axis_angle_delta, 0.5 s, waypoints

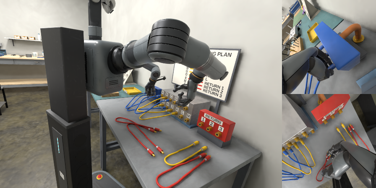R 306 -369 1056, 10 86 -50, -7 -49 -87, 48, tips 17 15 124, 26 79 125, 6 79 125, -13 40 66. L 592 -20 904, -15 -20 -97, -42 -87 25, 10, tips 17 -35 123, 25 -62 125, 6 -60 124, -13 -42 59. Base. Camera -394 -630 1279, 77 56 -30, 61 -79 8

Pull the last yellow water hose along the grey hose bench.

right position: 0.0 0.0 0.0; gripper: 4.8; thumb: 0.0 0.0 0.0; index: 0.0 0.0 0.0; ring: 0.0 0.0 0.0
left position: -1.9 0.9 2.1; rotation: 0.68 -0.72 0.17 4.1; gripper: 4.1; thumb: 0.0 1.6 0.1; index: 0.1 -1.3 0.0; middle: 0.0 -1.7 0.0; ring: 0.0 0.1 0.8
base: 0.0 0.0 0.0
